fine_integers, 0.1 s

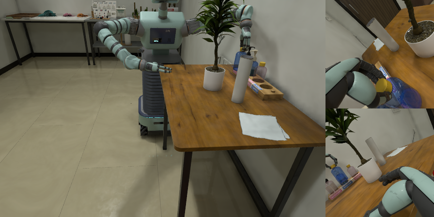R 608 -22 803, -38 90 -21, 92 39 0, 80, tips 12 -7 104, 18 85 106, 4 85 105. L 631 404 915, 0 0 -100, -100 4 0, 21, tips 13 -23 104, 20 -57 105, 5 -56 104. Base. Camera 1735 -161 1180, -86 10 -49, 10 99 2
60844,-2174,80346,-10323,-15547,-8337,7990,1245,-716,10427,1765,8533,10551,390,8535,10544,63070,40391,91461,21726,-22687,68,2081,1270,-2309,10377,1970,-5677,10515,470,-5623,10433,0,0,0

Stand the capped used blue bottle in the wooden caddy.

60858,-2170,80336,-10320,-15544,-8341,8051,1227,-719,10432,1839,8532,10543,384,8553,10543,61300,42516,91467,22208,-22200,67,588,1489,-4416,9601,1890,-4462,10193,525,-4709,10126,-14,351,-364
